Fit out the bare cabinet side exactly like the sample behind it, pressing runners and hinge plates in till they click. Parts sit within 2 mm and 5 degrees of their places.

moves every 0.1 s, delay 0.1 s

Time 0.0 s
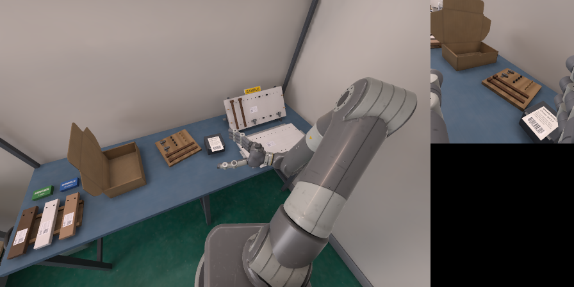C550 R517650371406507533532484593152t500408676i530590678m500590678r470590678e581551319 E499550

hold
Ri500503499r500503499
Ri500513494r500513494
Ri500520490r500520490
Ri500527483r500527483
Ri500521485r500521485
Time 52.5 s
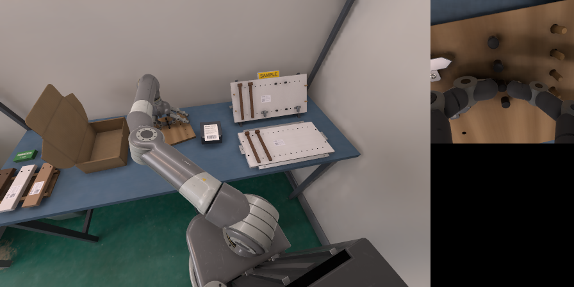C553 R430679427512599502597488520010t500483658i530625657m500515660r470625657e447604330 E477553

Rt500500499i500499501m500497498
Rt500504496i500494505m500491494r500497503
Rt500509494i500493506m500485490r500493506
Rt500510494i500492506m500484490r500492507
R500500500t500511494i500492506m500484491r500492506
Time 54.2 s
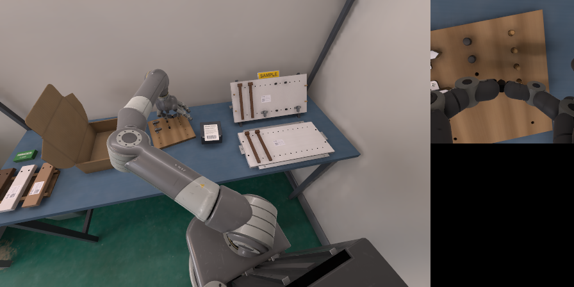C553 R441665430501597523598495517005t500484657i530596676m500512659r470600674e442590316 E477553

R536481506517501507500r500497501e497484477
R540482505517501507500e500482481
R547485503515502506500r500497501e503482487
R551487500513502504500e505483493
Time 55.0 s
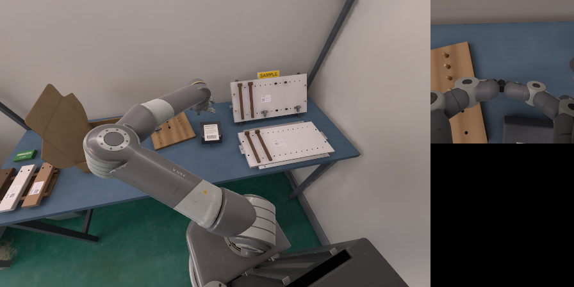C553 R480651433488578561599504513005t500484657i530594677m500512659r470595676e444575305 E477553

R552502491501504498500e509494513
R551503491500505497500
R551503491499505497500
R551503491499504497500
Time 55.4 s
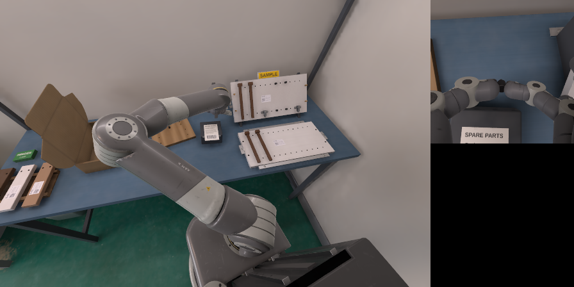C553 R503652429494577564600502507005t500484657i530594677m500512659r470595676e448572311 E477553

R552503492499504496500
R553503492499505496500e512501522
R551503492499505496500
R551503492499504495500
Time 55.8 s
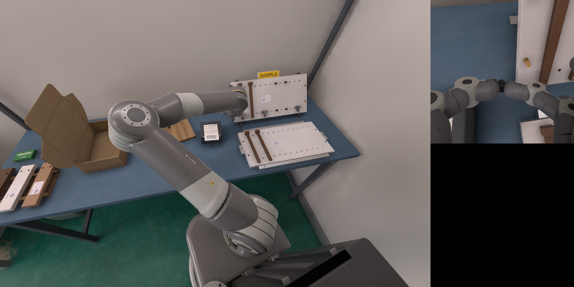C553 R526653425502578563600497501005t500484657i530594677m500512659r470595676e454570320 E477553

R551503493499504495500
R552503493499505496500
R552503494499505495500
R552503494498505495500e518508526
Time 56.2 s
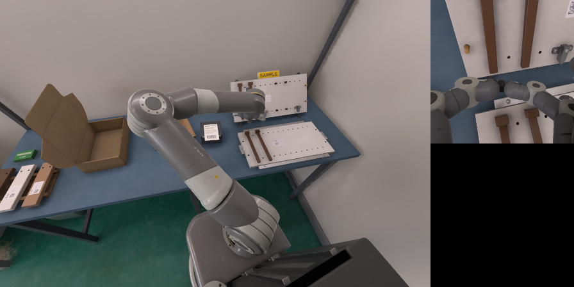C553 R549654422511578561599490495005t500484657i530594677m500512659r470595676e462570331 E477553

R551504495497505496500
R552504495496505497500
R552505495493505498500
R552506496491505499500
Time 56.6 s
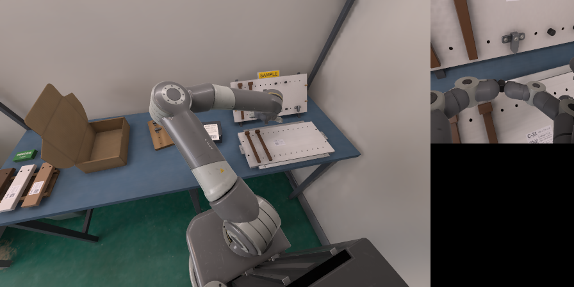C553 R573656419520580557598484488005t500484657i530594677m500512659r470595676e472572343 E477553

R551508498488504500500e539510530
R550509499485504502500e543514531
R545510501484503503500e546515529
R540510501483503504500e547516525
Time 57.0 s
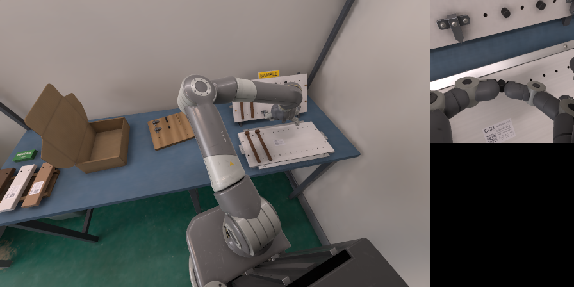C553 R595660418522589540597483485005t500484657i530594677m500512659r470595676e490575356 E477553

R536511501483503505500e548519522
R534513502483503505500m500484492
R532516502484502504500
R528519501486502504500
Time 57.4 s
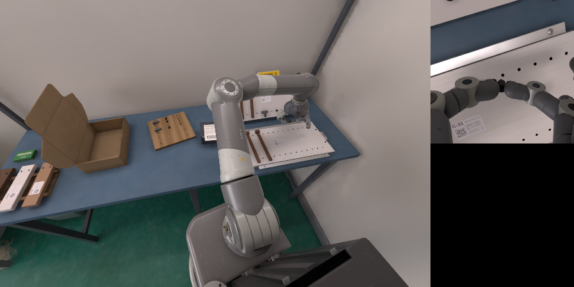C553 R612666418516598514598486485005t500484657i530594677m500512659r470595676e512584366 E477553

R519517500490501503500
R509514500495500501500
R502507501
hold
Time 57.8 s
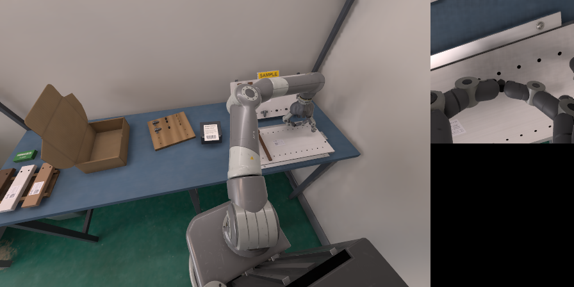C553 R620673418512599498598488485005t500484657i530594677m500512659r470595676e527592370 E477553

hold
hold
hold
R499503500
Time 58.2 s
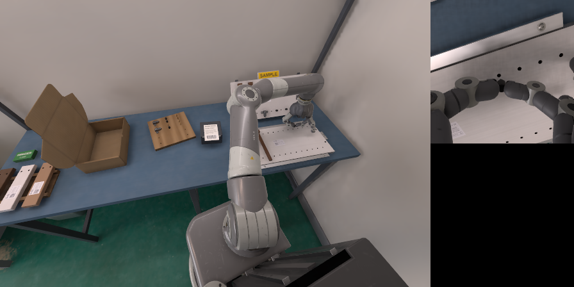C553 R621674418512599498598488485005t500484657i530594677m500512659r470595676e527593370 E477553

R499505500
R499506500
R500505500500501500500
R500505500
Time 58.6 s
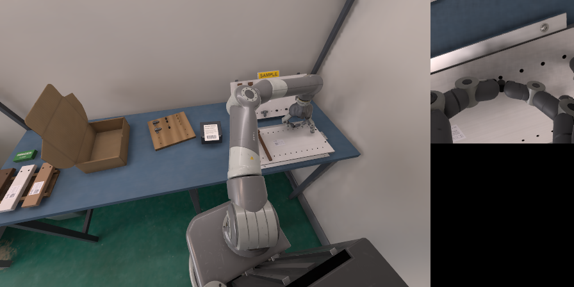C553 R620675418512599498598488485005t500484657i530594677m500512659r470595676e527593370 E477553

R500506500
R500506499
R500505499
R500504500
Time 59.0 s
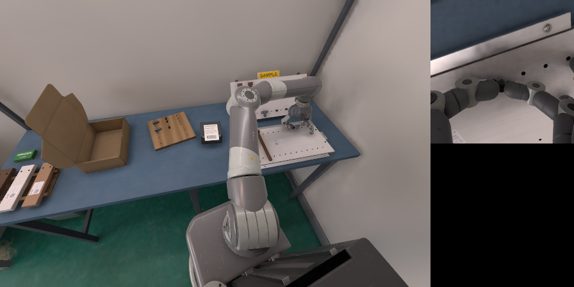C553 R620678418512599498598488485005t500484657i530594677m500512659r470595676e527595370 E477553

hold
hold
R500503500
R500505500
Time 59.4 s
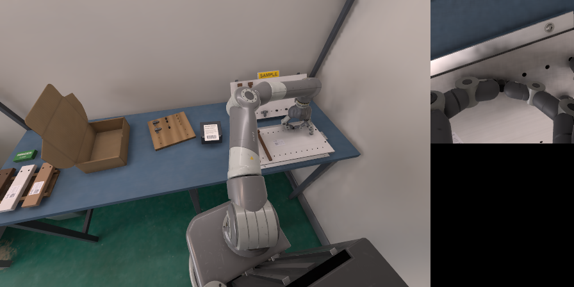C553 R620679418512599498598488485005t500484657i530594677m500512659r470595676e527595370 E477553

R500504500
R500504500
hold
hold
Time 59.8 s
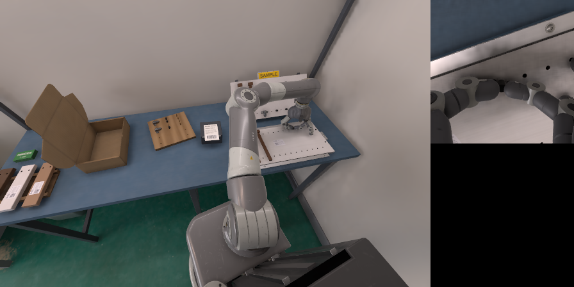C553 R620679418513599498598487484005t500484657i530595676m500512659r470596676e527596371 E477553

R500501500t500506497m500491496
R500499500t500501500i500499500m500499500
Rt500498500i500501500m500501500
Rt500497500i500501500m500502500
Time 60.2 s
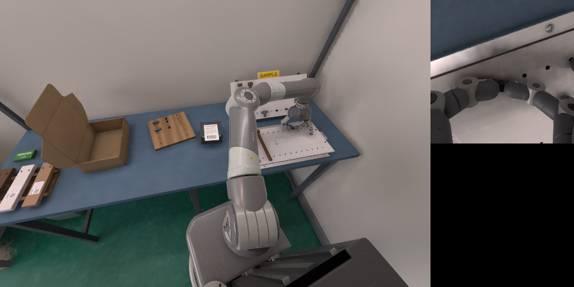C553 R620679418513599498598487484006t500484657i530595676m500513660r470596676e527595370 E477553

Rt500496499i500500501m500503499
Rt500495500i500506497m500505500r500506497
Ri500514492m500505500r500515492
Ri500525483r500520488
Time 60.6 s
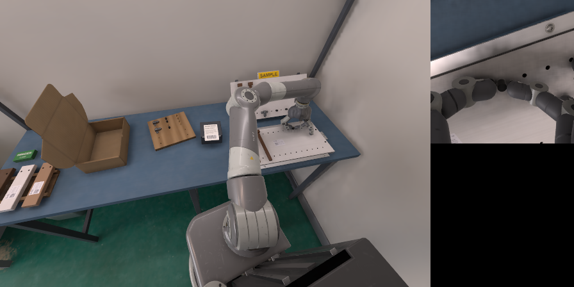C553 R620679418513599498598487485013t500480657i530597676m500517659r470597675e527595370 E477553

R500499500r500517489e499502500
R499493500i500513490r500514489e499499500
R496486499501500500500i500506495r500510492e495492498
R487480497507500499500e476481494
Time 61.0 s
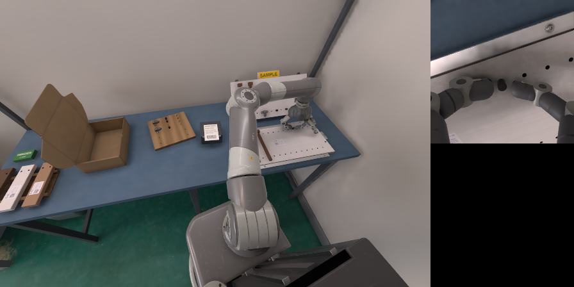C553 R620678418512599498598488485019t500478657i530621660m500520660r470618662e527595370 E477553

R476477495512500497500i500502498
R469477493515500496500
R466482492517500496500
R466486491517500496500e450476478
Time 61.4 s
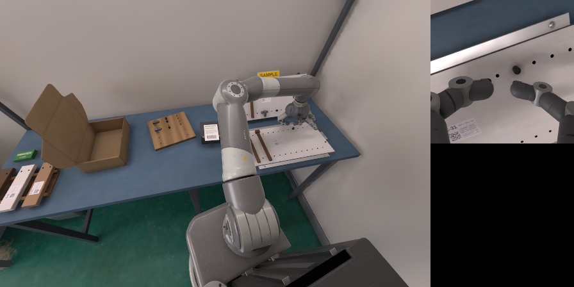C553 R611669417516598514598487483019t500477658i530624657m500520660r470624657e512584366 E477553

R464487491517500496500e452480476
R459488492517500497500e453481472
R455488493516501499500e454482469
R451489494514501501500e457486468
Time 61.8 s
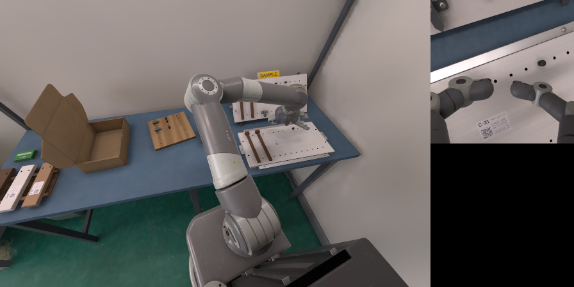C553 R595662413521589540597486479020t500477658i530624657m500520660r470624657e490574355 E477553

R449490496512500502500
R449491499509500503500
R449493500506500505500
R449494501504499507500
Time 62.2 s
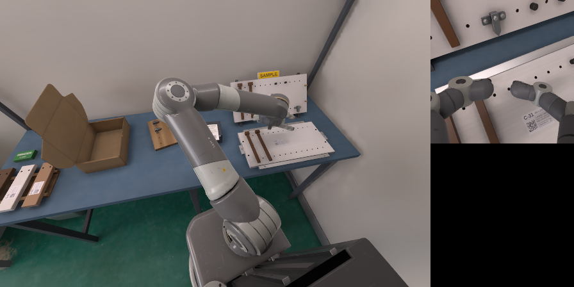C553 R572657412520580556597492476020t500477658i530624657m500520660r470624657e471569340 E477553

R449494501503499507500
R449494501502500508500e477496469
R448494502501499508500
R449494502500499508500
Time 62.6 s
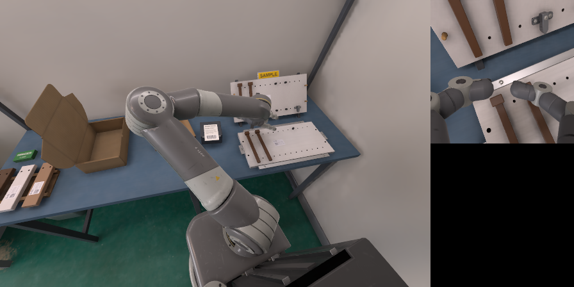C553 R549655413512579560597504476020t500477658i530624657m500520660r470624657e460567326 E477553

R450493502501500508500
R449491501501499507500
R448491501500499507500
R449490501500499507500
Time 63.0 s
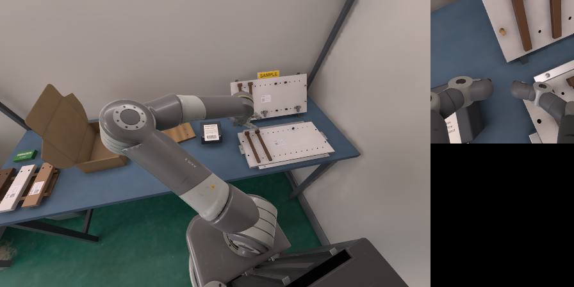C553 R526651413503579561596515477020t500477658i530624657m500520660r470624657e453565311 E477553

R450490501500500507500e488502471
R450489500500500507500e489503472
R449489500499499507500e492502474
R449489501498499506500
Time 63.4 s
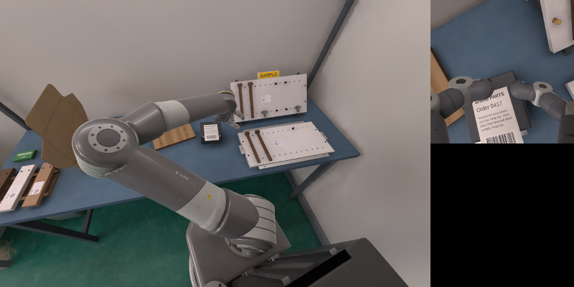C553 R504647414495579561594525477020t500477658i530624657m500520660r470624657e447566298 E477553

R449491502497500505500
R448496502495501504500
R448500502493501503500
R449505504490500501500
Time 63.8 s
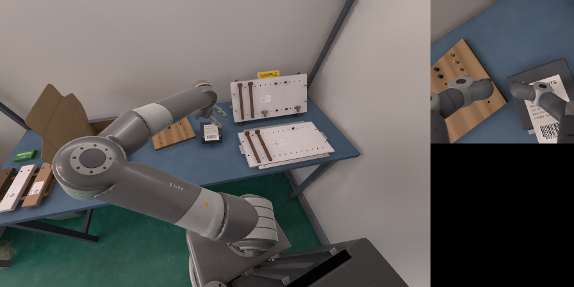C553 R481643414489581557592530475020t500477658i530624657m500520660r470624657e443568289 E477553

R450511506487501499500e493516511
R454516507484502497500e493520521
R459519507483501495500e496519529
R465521508483501494500
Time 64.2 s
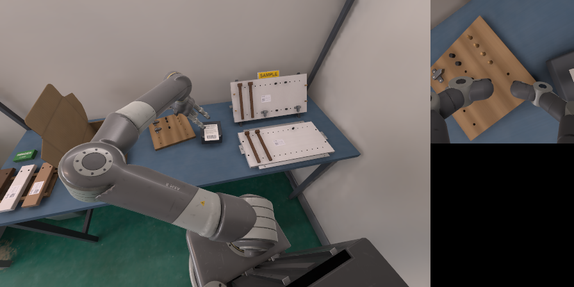C553 R459648416492591541592523467020t500477658i530624657m500520660r470624657e440575292 E477553

R469523508483501494500
R470525507484501494500
R470526507484501494500
R472527507485501494500
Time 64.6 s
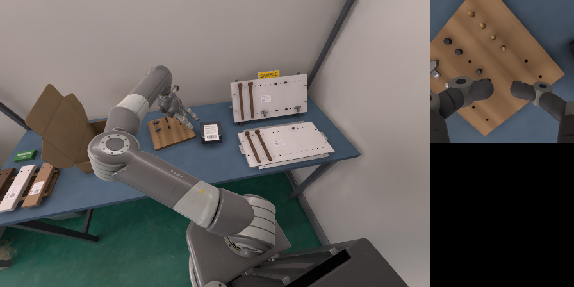C553 R444658418503599516592504461020t500477658i530624657m500520660r470624657e441584308 E477553

R476528507487501495500
R484523504491501497500
R492516502495500499500
R497508500
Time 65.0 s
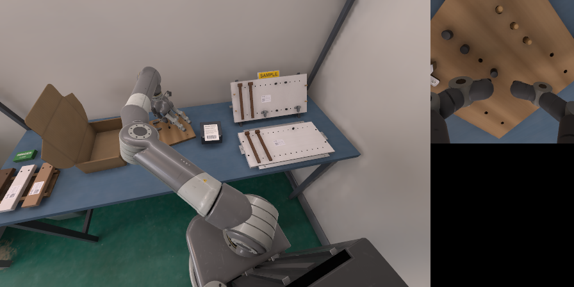C553 R434670420512599496591488459020t500477658i530624657m500520660r470624657e446595326 E477553

hold
R499500500
hold
hold
